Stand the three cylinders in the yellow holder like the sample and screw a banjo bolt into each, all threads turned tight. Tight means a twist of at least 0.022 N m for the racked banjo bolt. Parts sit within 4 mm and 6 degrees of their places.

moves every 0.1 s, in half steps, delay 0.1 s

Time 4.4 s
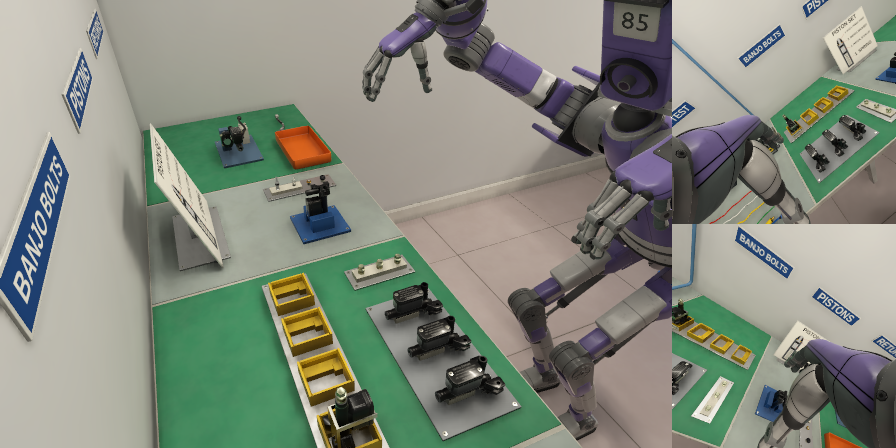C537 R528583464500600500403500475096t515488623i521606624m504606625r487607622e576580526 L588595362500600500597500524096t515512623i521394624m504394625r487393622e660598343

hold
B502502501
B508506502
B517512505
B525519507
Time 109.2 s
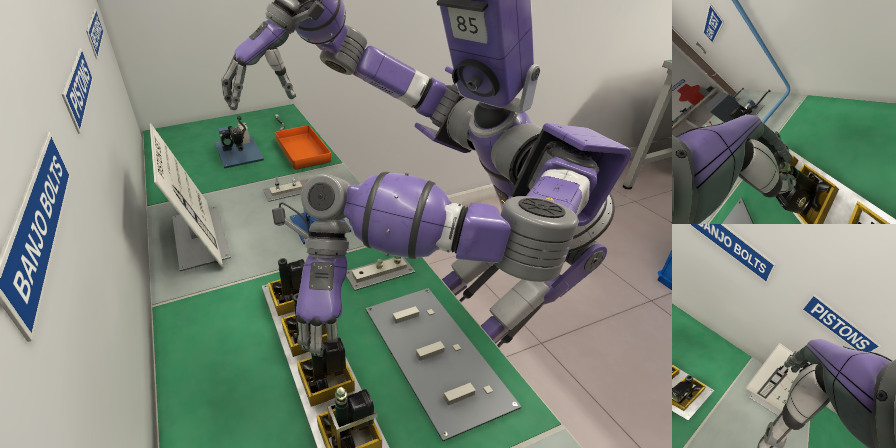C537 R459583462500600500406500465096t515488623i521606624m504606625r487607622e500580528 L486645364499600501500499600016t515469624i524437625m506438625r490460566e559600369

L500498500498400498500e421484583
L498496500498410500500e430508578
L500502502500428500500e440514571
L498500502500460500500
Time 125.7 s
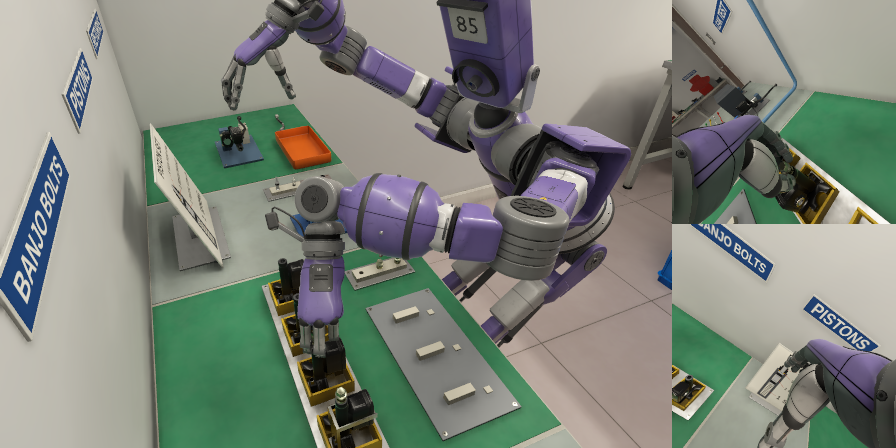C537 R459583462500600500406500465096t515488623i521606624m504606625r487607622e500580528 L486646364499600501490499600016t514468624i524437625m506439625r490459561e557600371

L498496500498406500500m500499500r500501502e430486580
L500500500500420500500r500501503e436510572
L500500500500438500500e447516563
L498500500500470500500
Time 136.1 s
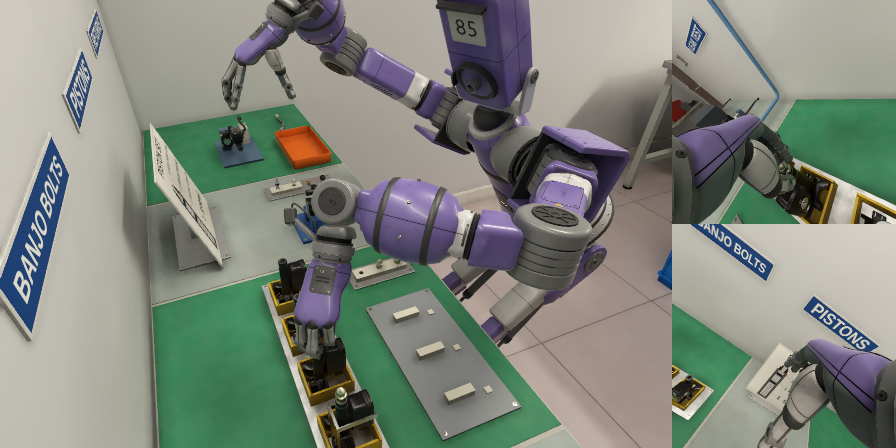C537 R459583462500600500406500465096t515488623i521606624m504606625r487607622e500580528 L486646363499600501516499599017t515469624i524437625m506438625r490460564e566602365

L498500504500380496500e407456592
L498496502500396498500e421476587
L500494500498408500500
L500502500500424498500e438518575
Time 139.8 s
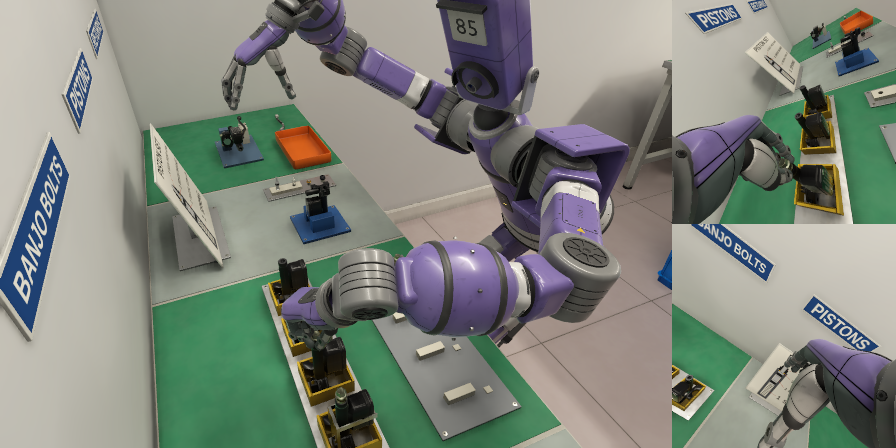C537 R459583462500600500406500465096t515488623i521606624m504606625r487607622e500580528 L486646363499600500579501439002t513460624i525440626m505447623r490457556e574612359

L500502500500496498500t500501500i500499500m500498500
L500502500500494500500t500501499i500498499m500497500
L500500500500492500500t500502500i499498500m500496501
L500500500500490500500t500505500i500496499m500493501
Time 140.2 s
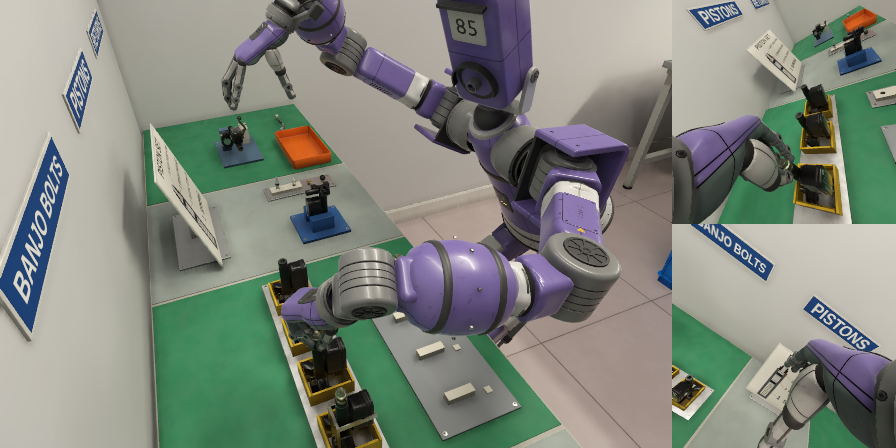C537 R459583462500600500406500465096t515488623i521606624m504606625r487607622e500580528 L486646363500600500581500441005t513462624i526438627m505447622r490457556e575612359

L500500500500462500500t501510500i499495499m501488502r500502505
L500500502500426500500t501508500i499498499m501487502r500503506
L502500502500406500500t501505500m501494502r500502508
Re500500498 L500498502500398500500m500501501e530476494
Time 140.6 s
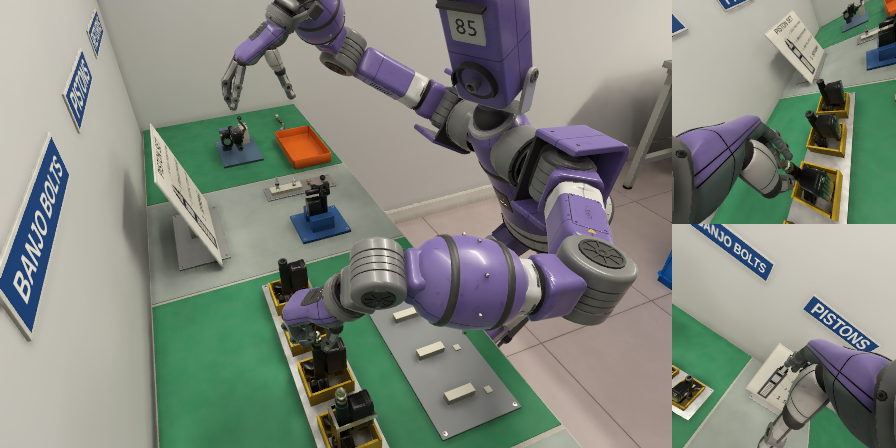C537 R459583462500600500406500465096t515488623i521606624m504606625r487607622e500580528 L486646363500600500594500467021t514470624i525433625m506435624r490459560e580611357

L498500502500398500500i499501500r500500504
L498498502500396500500m500502500
L498500502500394500500
L498500502500388500500e438474525
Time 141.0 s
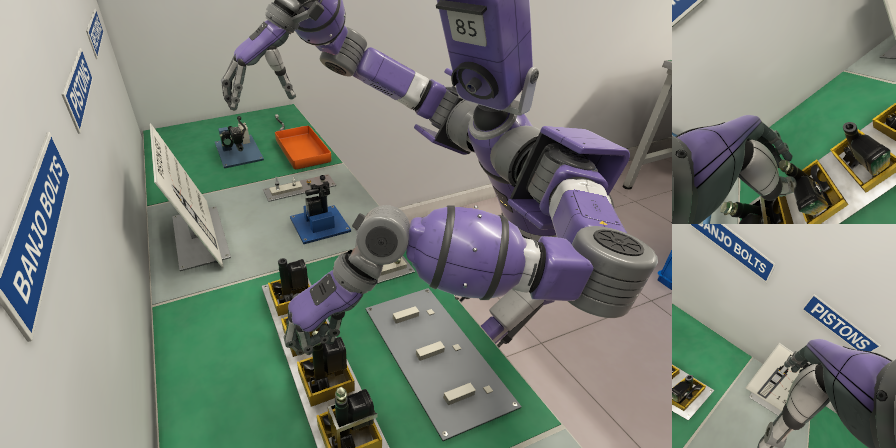C537 R459583462500600500406500465096t515488623i521606624m504606625r487607622e500580528 L486646363501600500591499540022t514471624i524435625m506435625r490460565e582607357

L498500502500382500500
L498498500498380500500
L498502500500378498500e397484561
L498502502500378498500e402468574
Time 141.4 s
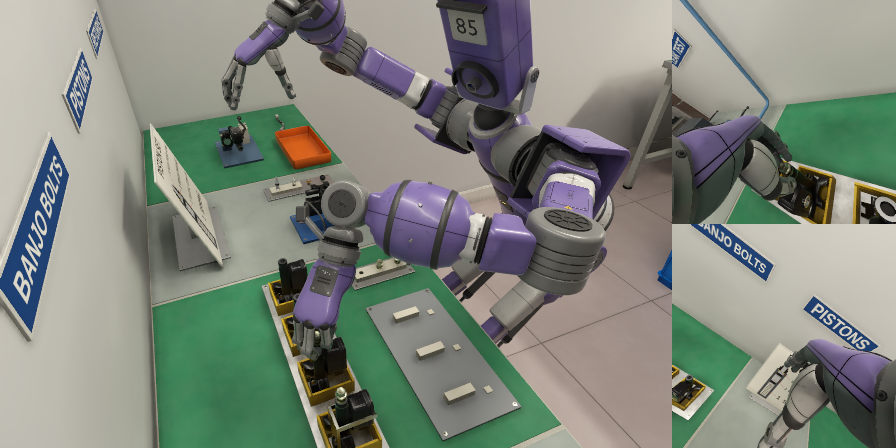C537 R459583462500600500406500465096t515488623i521606624m504606625r487607622e500580528 L486646364499600501541500591022t514471624i524435625m506435625r490460566e566603364

L498502502500380498500e407458588
L498498502500390498500t501500500e415474589
L498494500500406500500
L500500500500420498500e436516578
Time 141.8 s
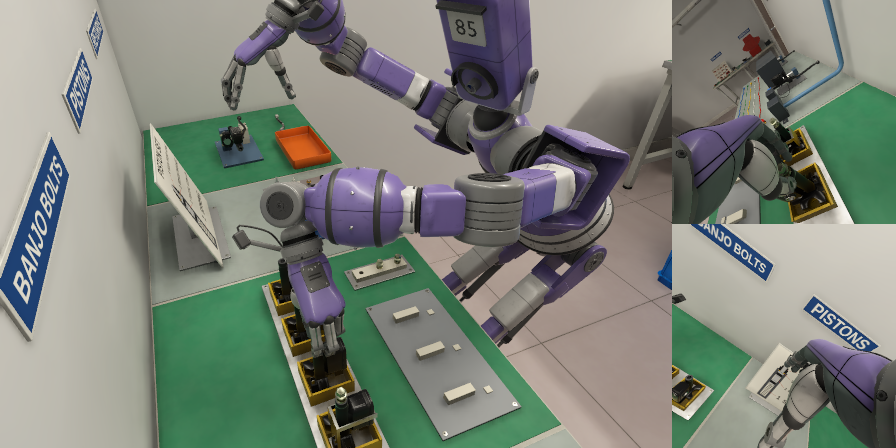C537 R459583462500600500406500465096t515488623i521606624m504606625r487607622e500580528 L485646364500600500447500585022t514471624i524435625m506435625r490460566e547596381

L500502500500448498500e455508562
hold
hold
hold
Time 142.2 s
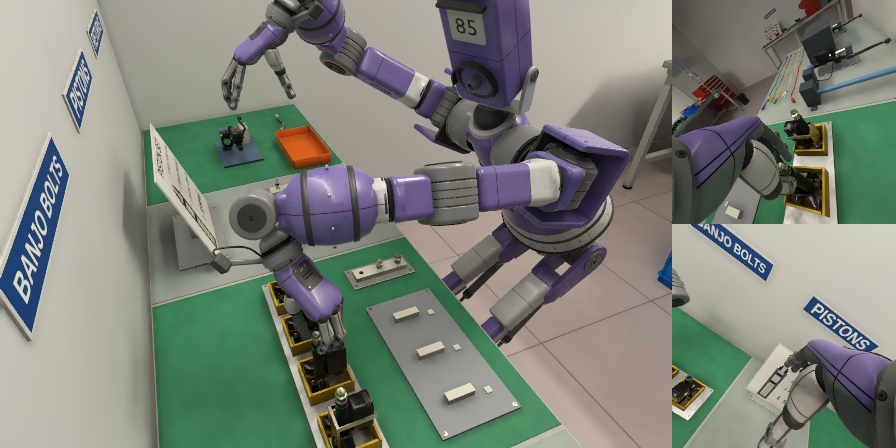C537 R459583462500600500406500465096t515488623i521606624m504606625r487607622e500580528 L485646364500600500418500558021t515471624i524435625m506435625r490460566e538598393

L500500500500502500500t500499500i500502500m500502500
L500500500500504500500t500496500i500505500m500505500
L500500500500506502500i500505500
L500500500500506502500t500496500i500505500m500505500
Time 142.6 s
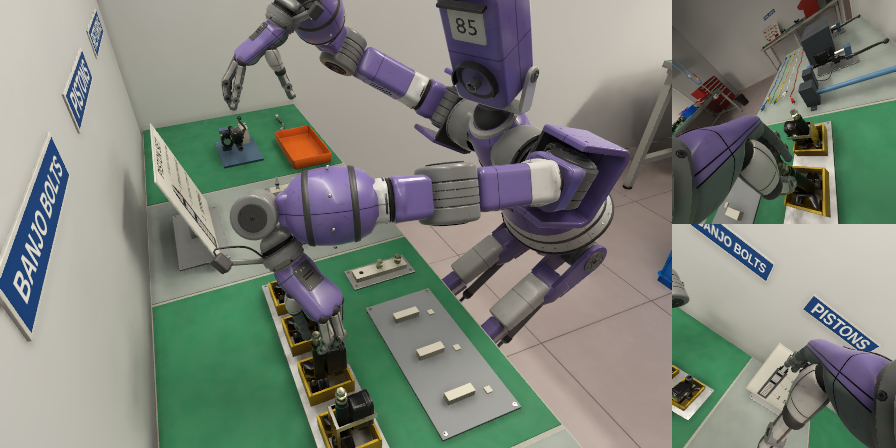C537 R459583462500600500406500465096t515488623i521606624m504606625r487607622e500580528 L485646364500600500419500559018t515470624i524437625m506437625r490460566e538598392

L500500500500506500500t500497500i500505500m500505500
L500500500500510498500t500497500i500505500m500505500
L500500500500518500500t500501500i500506500m500500499
L500502500500528500500i500506500m500499499
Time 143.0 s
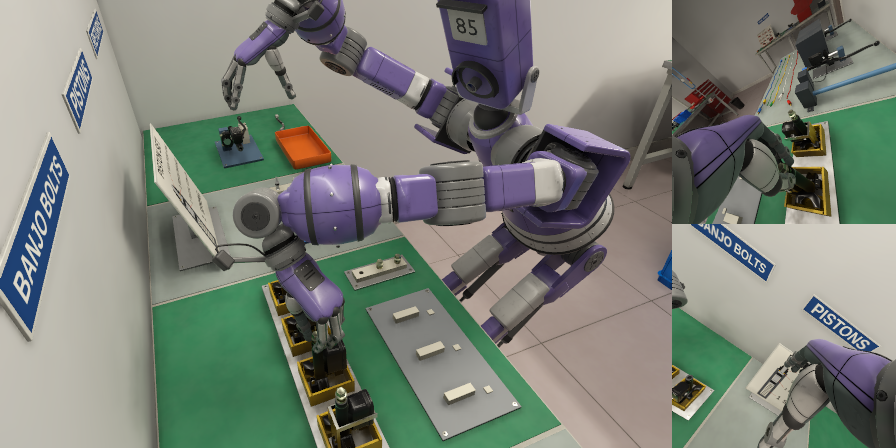C537 R459583462500600500406500465096t515488623i521606624m504606625r487607622e500580528 L486646364500600500423500564010t515467624i524443626m506442626r490460566e540597391

L500502500500540500500t500499499i500502499m500502499e530474473
L500500502500550500500t500492498i499503498m500506499r500500499
L500498502500560500500t500489497i499503497m500507498r500500497
L500498500502564500500t500489497i498505498
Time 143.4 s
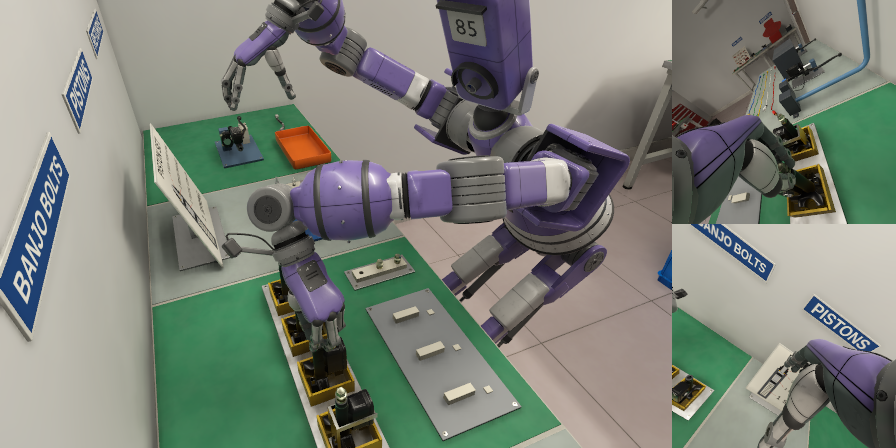C537 R459584462500600500406500465096t515488623i521606624m504606625r487607622e500581528 L486646364500600500439500580008t516467624i524446626m506442625r490460566e546592385

L502500500502566500500t500488497m499507497r500500497
L502500500500568502500t500487496i498506498m499508496r500500497e556498451
L502500500500568502500t500485495i499507497m499509496e558516447
L502500500500568500500i499508497r500499497
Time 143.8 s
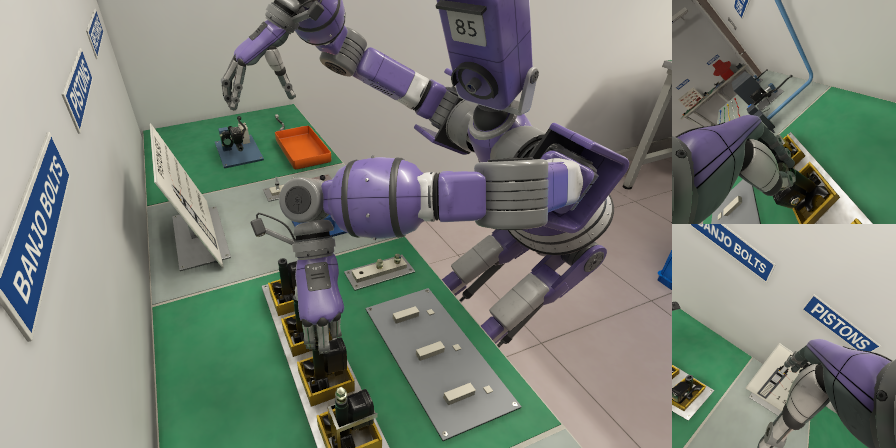C537 R459583462500600500406500465096t515488623i521606624m504606625r487607622e500580528 L486646364500600500489500599005t516465624i523446625m506443625r490460562e557589376

L502500500500568500500r500499497e556528453
L502500498502568500500
L502500498502566500500t498486495r500499497
L500500498500568500500t500486495i497508497
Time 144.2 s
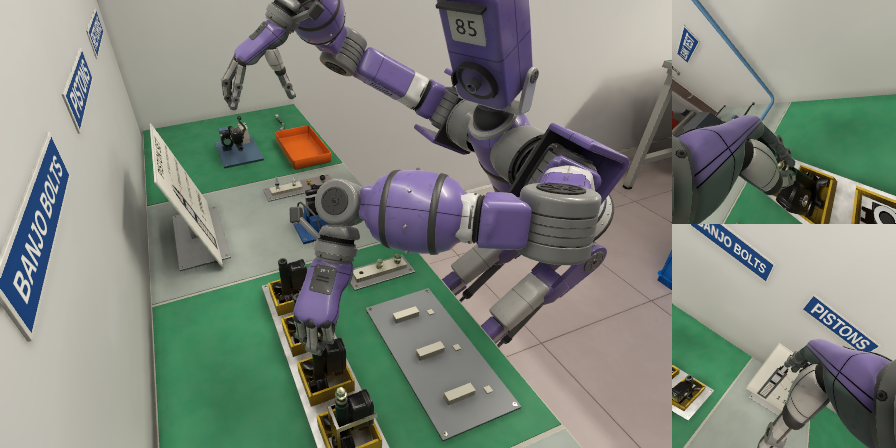C537 R459583462500600500406500465096t515488623i521606624m504606625r487607622e500580528 L486646364500600500540500592004t517464624i525446625m505445625r490459558e569594365

L500500498500568502500
L502502498502568502500
L502500498502568500500t498486495i497511496m501506497r500499500e541518483
L500500498500568500500
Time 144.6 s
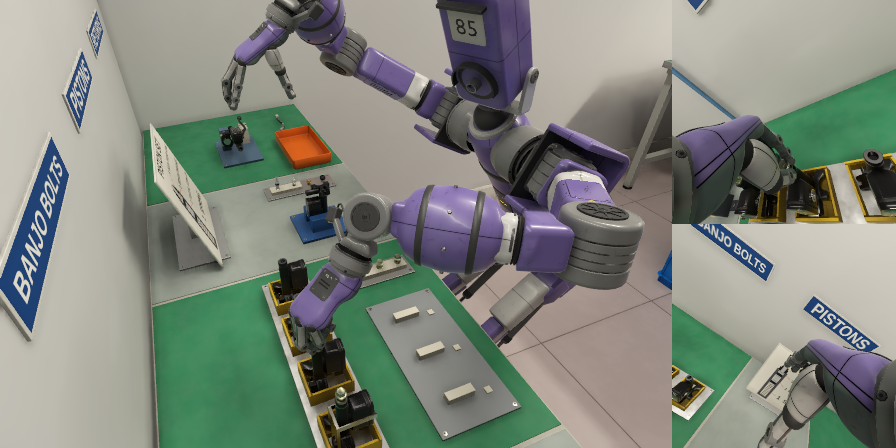C537 R459583462500600500406500465096t515488623i521606624m504606625r487607622e500580528 L486646364500600500579500561002t520462623i525443626m505448624r490458556e580599360

L500500498500568500500
L500502498502568500500t495490496i496511496m501501499
L500502498500568500500t496488495i496513495m500498501e502516496
L500502498500570500500t497486495
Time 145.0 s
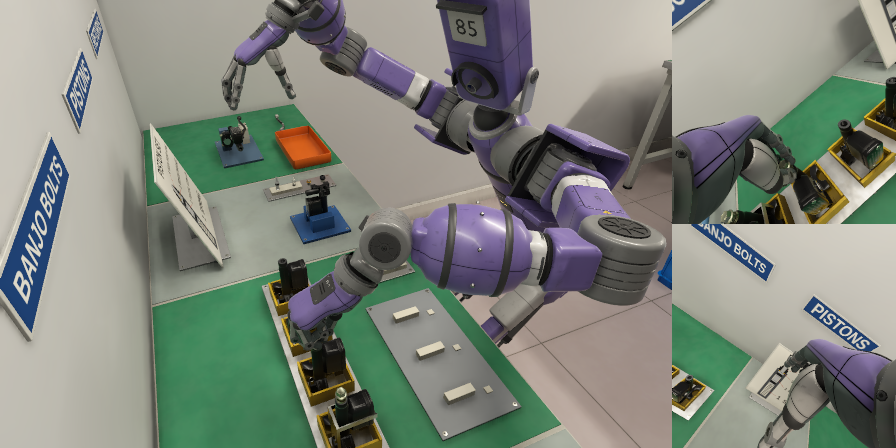C537 R459583462500600500406500465096t515488623i521606624m504606625r487607622e500580528 L486646363500600500599500516000t519462623i526443626m506451622r490457556e585603357

L500502498500570500500
L500502498500568500500i495513495
L500502498500568500500
L500502498498566500500e453506514
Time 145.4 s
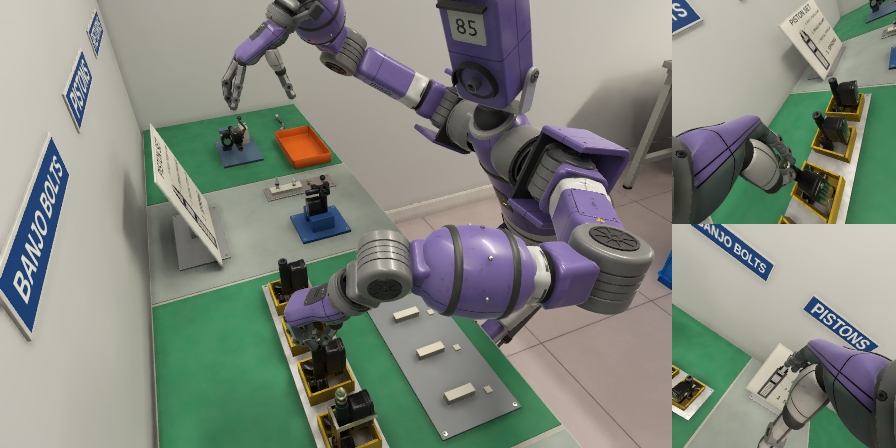C537 R459583462500600500406500465096t515488623i521606624m504606625r487607622e500580528 L486646363499600501596501472000t519462623i526443626m505450622r490457556e581607358

L500502500498542500500
Li497513495m501498502
hold
hold
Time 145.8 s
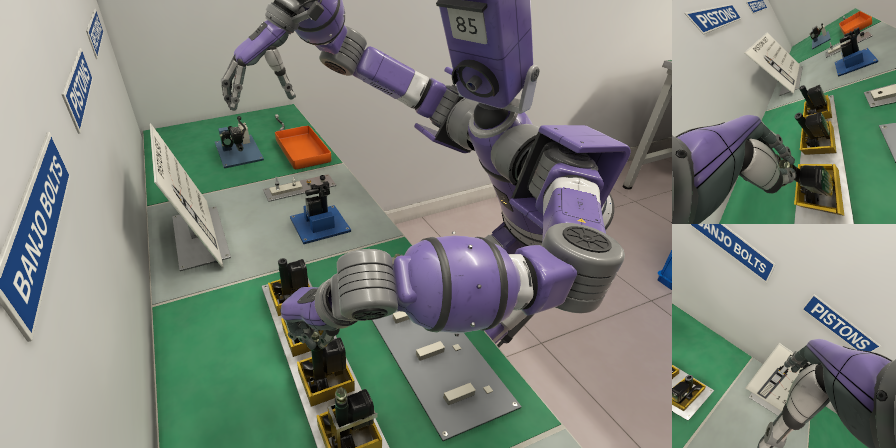C537 R459583462500600500406500465096t515488623i521606624m504606625r487607622e500580528 L486646363499600500579501439000t519461623i525442627m505451622r490457556e575608360

L500502500i496515494m501497502
Lt497488495i496514495
Lt499495498i498506498m500499501
Lt500501500i500499500m499500500
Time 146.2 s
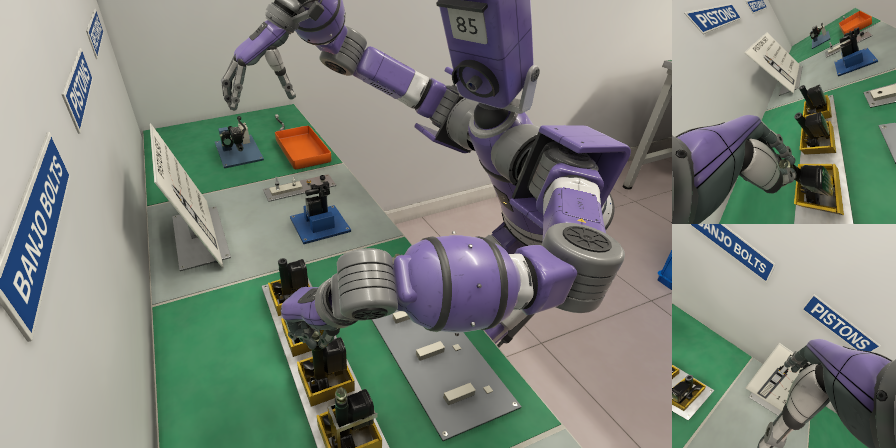C537 R459583462500600500406500465096t515488623i521606624m504606625r487607622e500580528 L486646363499600500579501439000t519461623i526442626m506451622r490457556e575608360

Li500499500m500499500
Lt499501500i499498500m500498500
Lt499502500i499498500m501497500
Lt499504500i499496500m500495501
Lt498509500i499494498m501486502r500502504
Lt497507501i499495498m501484503r500501505
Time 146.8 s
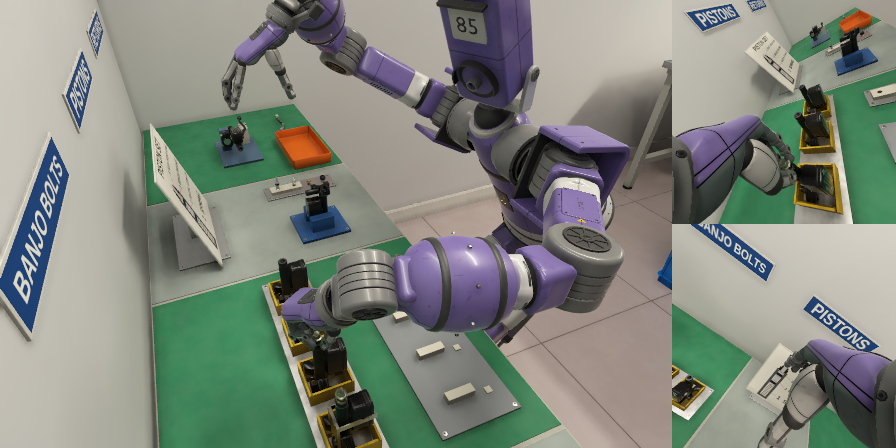C537 R459583462500600500406500465096t515488623i521606624m504606625r487607622e500580528 L486646363500600500579500439006t519464624i526438627m506449622r490457556e575608360

Lt497504501i498498499m501484503r500501505
Li499501500m500493502r500501505
Lm500501500r500501505
Lm500504500r500501504
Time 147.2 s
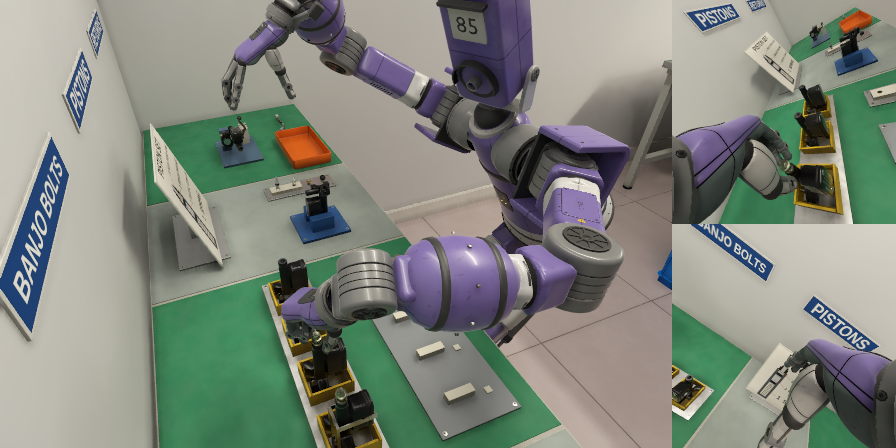C537 R459583462500600500406500465096t515488623i521606624m504606625r487607622e500580528 L486646363500600500579500439024t516472624i524434625m507431625r490459562e575608360

hold
hold
L498496500t500504500i500496500m500496500
L498488502t500506500i500494500m500494500
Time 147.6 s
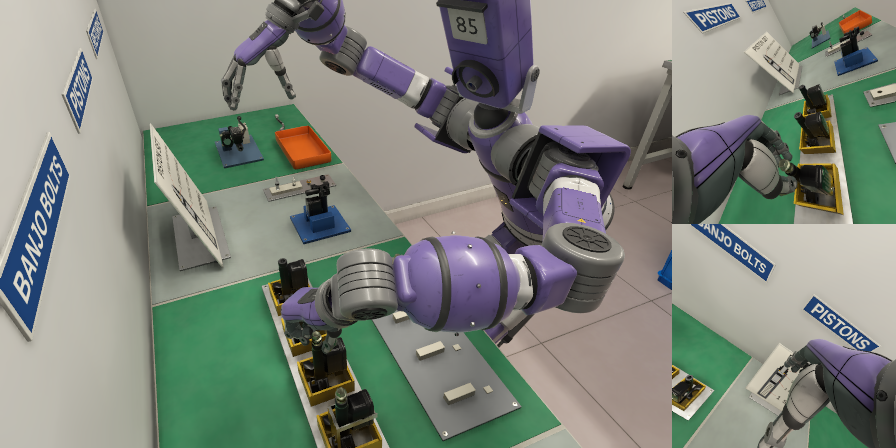C537 R459583462500600500406500465096t515488623i521606624m504606625r487607622e500580528 L486646363499600500579500439022t515471625i524435625m506435625r490460566e575608360

L498470502
L500454506
L510456529
L523474556498500502500
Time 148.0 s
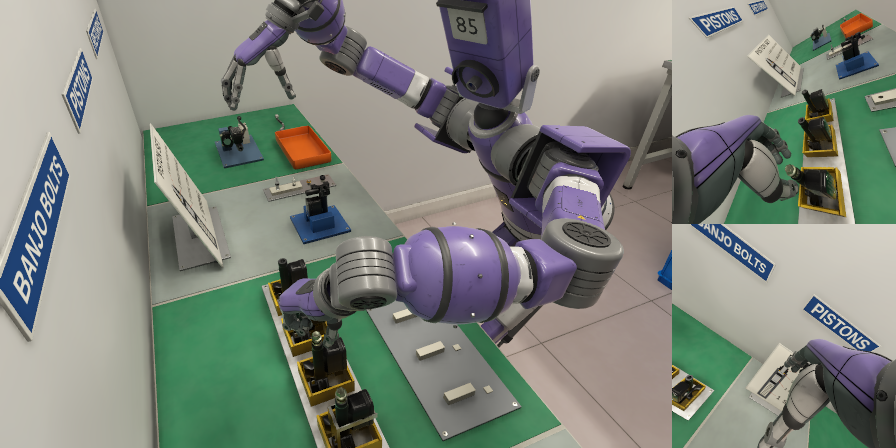C537 R459583462500600500406500465096t515488623i521606624m504606625r487607622e500580528 L486640363500600500579500439033t515477625i524429625m507429625r490460566e574606360

L533498578496500502500e547492486
L538516593496500502500e549498486
L540526599496502502500e541504489
L538526597496502504500e532498493
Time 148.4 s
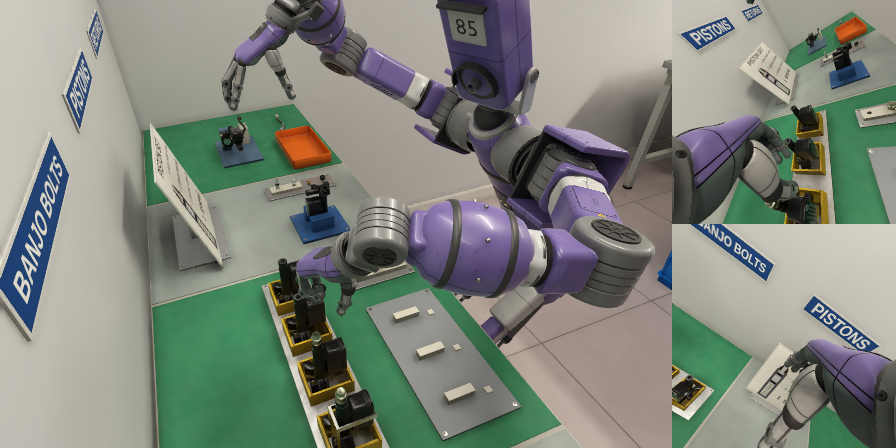C537 R459584462500600500406500465096t515488623i521606624m504606625r487607622e500581528 L491638376498600498579500439033t515477625i524429625m507429625r490460566e582604358

L540528599496500504500e522498496
L540526601496500502500
L538524601496502502500
L538526599496502502500
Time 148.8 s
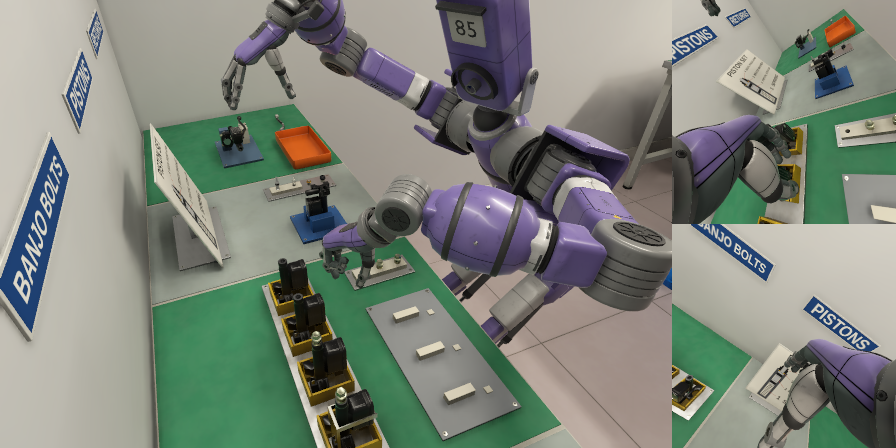C537 R459583462500600500407500465096t515488623i521606624m504606625r487607622e500580527 L501644400495600494579500439033t515477625i524429625m507429625r490460566e588604357

L540526599498500504500
L540526597498500504500
L542534597496500502500e463486511
L539542587e455484516
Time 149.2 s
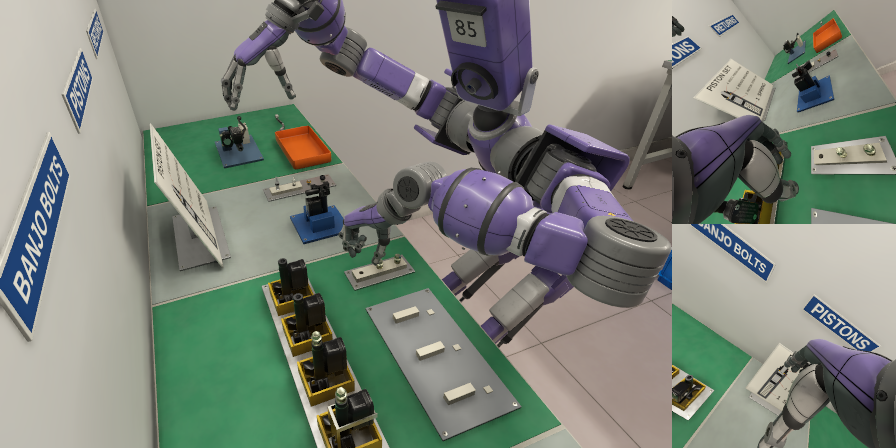C537 R459583462500600500406500465096t515488623i521606624m504606625r487607622e500581527 L509650421492599491579501438033t515477625i524429625m507429625r490460566e584603358

L533550559500500502500e465506511
L529554534e480520504
L517534513500500500500e492516499
L506514503
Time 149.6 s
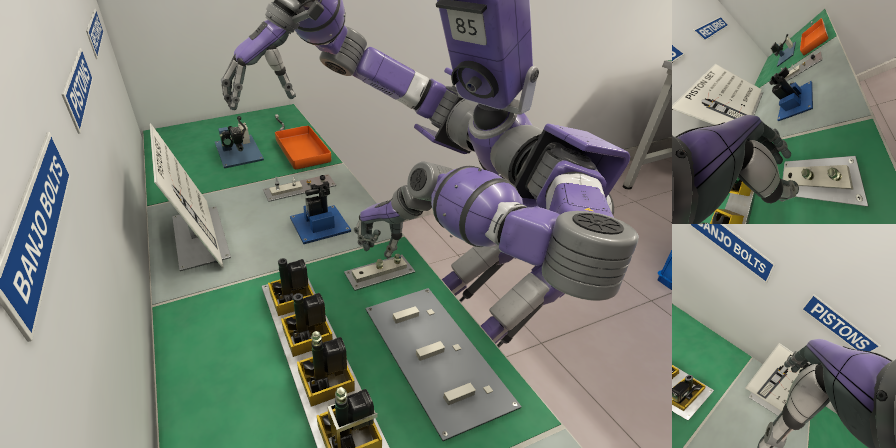C537 R459583462500600500406500465096t515488623i521606624m504606625r487607622e500580528 L517660435491599489579501438033t515477625i524429625m507429625r490460566e577603360

hold
hold
L498514502t500496500i500502500m500503500
L496526504t500494500i500504500m500505500
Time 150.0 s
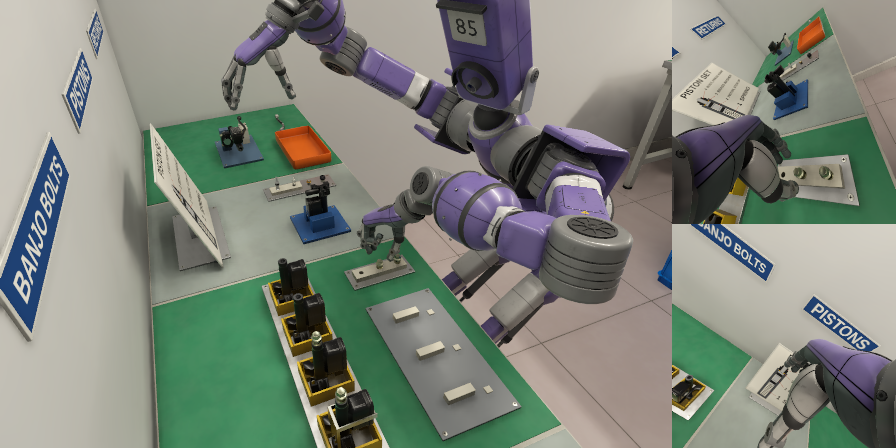C537 R459583462500600500406500465096t515488623i521606624m504606625r487607622e500580528 L517662435491599489578500438033t515477625i524429625m507429625r490460566e576604360

L498530502i500504500m500505500
L500526500t500495500i500504500m500505500
L500518500t500495500i500504500m500505500
L500512500i500504500m500505500
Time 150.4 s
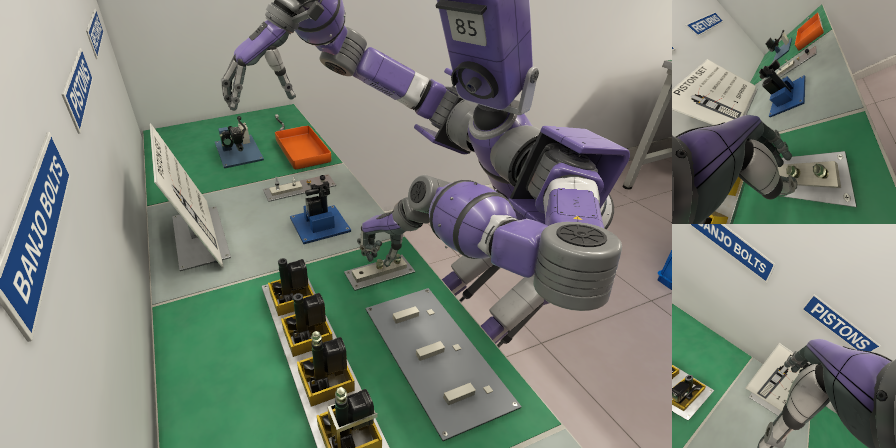C537 R459583462500600500406500465096t515488623i521606624m504606625r487607622e500580528 L517668436491599489579500438023t516471625i524433625m506434625r490460566e575607360

Lt499495500i500504500m500505500
L500504500t499495500i500504500m500505500
Lt500495500i500504500m500505500
Lt500500499i500505500m500505500
